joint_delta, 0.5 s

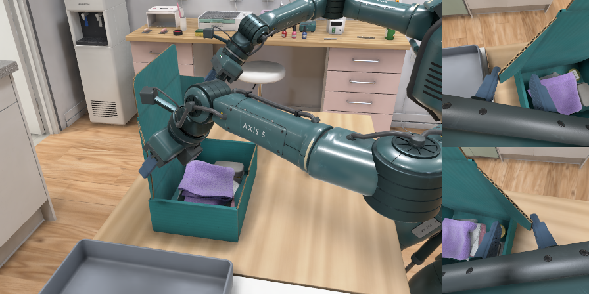R joints 99 27 -102 82 -107 51 -139, 649 -73 1010, 60 25 -76, 39 -92 1, 49. L joints 88 52 -85 83 81 -54 10, 647 278 1006, 60 -24 -76, -38 -93 -1, 49. Torso joints 379. Base. Camera 368 877 1411, 21 -84 -50, -97 -22 -3

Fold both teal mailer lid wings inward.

R505488495511483513550497 L503500494527472494556497 B500500500
